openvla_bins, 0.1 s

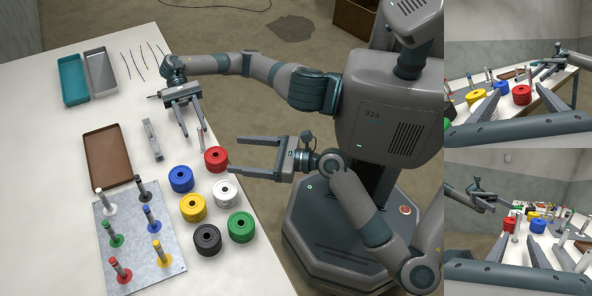R -84 -56 1142, 34 84 -41, -94 31 -15, 49. L 41 17 1027, -94 -8 33, 28 -76 59, 96. Camera 875, -9 -64 -76

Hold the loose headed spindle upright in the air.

128 128 128 128 128 128 97 128 128 128 128 128 128 191
